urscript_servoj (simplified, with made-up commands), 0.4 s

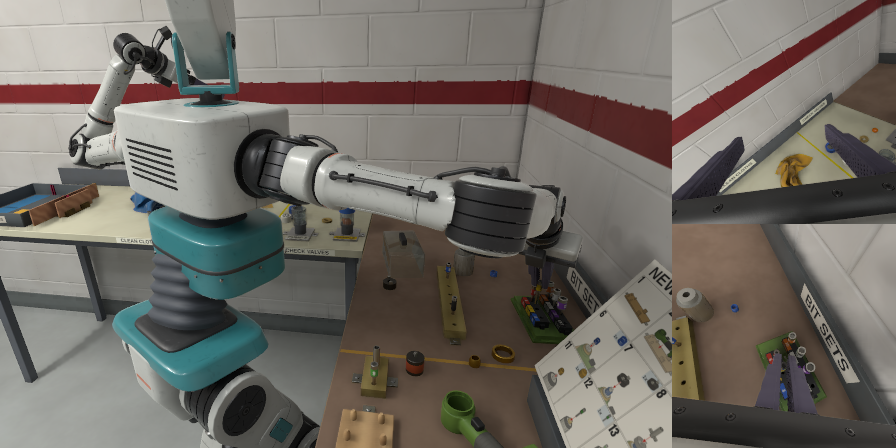R joints 64 92 -78 99 -95 43 6, 492 -523 103, 55 4 -84, 6 -100 0, 9. L joints -27 72 93 131 -96 96 11, 358 481 467, 88 15 -45, 4 -97 -24, 128. Torso joints 328. Base. Camera -379 -713 564, 69 62 -38, 66 -75 -2
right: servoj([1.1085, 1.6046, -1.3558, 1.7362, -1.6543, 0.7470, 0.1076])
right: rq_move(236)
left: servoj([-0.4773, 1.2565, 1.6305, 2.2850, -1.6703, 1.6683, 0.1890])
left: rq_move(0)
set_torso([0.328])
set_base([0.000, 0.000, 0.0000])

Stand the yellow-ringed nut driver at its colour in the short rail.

right: servoj([1.0972, 1.5985, -1.3650, 1.7227, -1.6579, 0.7275, 0.1024])
right: rq_move(255)
